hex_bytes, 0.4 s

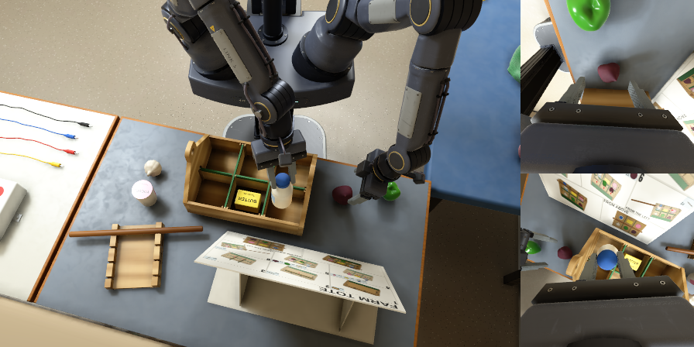R 24 879 404, 9 94 -32, -96 0 -28, 35. L 221 1008 445, -33 94 10, -27 0 -96, 81. Base. Camera 1892, -3 90 43, 100 3 0

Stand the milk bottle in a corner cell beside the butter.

7E17AD86580E8177CCB97800800800800800800438800800800
